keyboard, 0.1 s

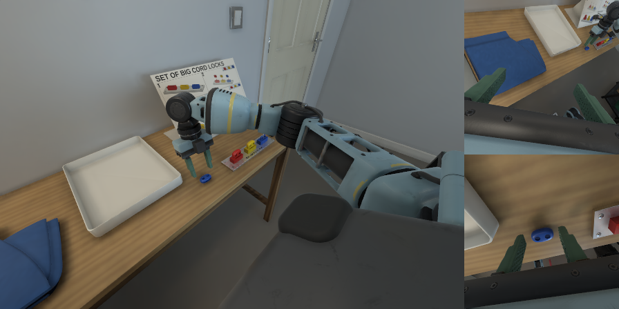R -102 406 408, 16 97 -18, 75 0 66, 53. L -449 135 -97, 7 65 76, 98 -19 7, 110. Base. Head -46 40. Camera 1224, 0 64 76, 100 0 0

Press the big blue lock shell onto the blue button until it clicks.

-
